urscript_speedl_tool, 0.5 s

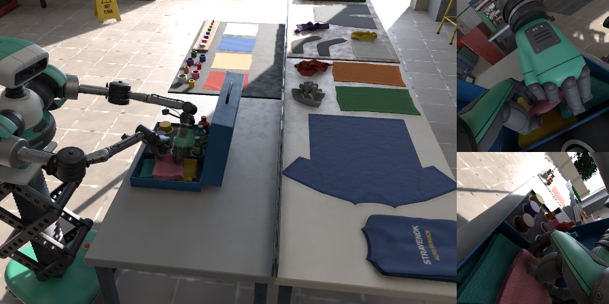R -293 1128 1541, 17 99 1, 13 -3 99, 15, tips 16 37 122, 23 68 124, 6 66 123, -10 40 63, -21 40 56. L -217 1129 1531, -12 99 -1, 13 3 99, 30, tips 15 -24 124, 23 -69 126, 7 -70 126, -10 -40 66, -21 -39 59. Base. Camera 2002, 0 58 81, 100 0 0

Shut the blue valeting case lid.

speedl(in_tool([-0.007, 0.004, -0.036, 0.00, 0.00, 0.00]), a=5) # right
rq_move(195) # right
set_thumb([-0.002, -0.018, 0.005]) # right
set_index([0.000, 0.002, 0.002]) # right
set_middle([0.000, 0.006, 0.004]) # right
set_ring([0.000, 0.000, 0.001]) # right
set_little([-0.001, -0.001, 0.000]) # right
speedl(in_tool([0.004, 0.003, -0.037, 0.00, 0.00, 0.00]), a=5) # left
rq_move(175) # left
set_thumb([0.000, 0.000, 0.000]) # left
set_index([0.000, 0.000, 0.000]) # left
set_middle([0.000, 0.000, 0.000]) # left
set_ring([0.000, 0.000, 0.000]) # left
set_little([0.000, 0.000, 0.000]) # left
set_base([0.000, 0.000, 0.000])
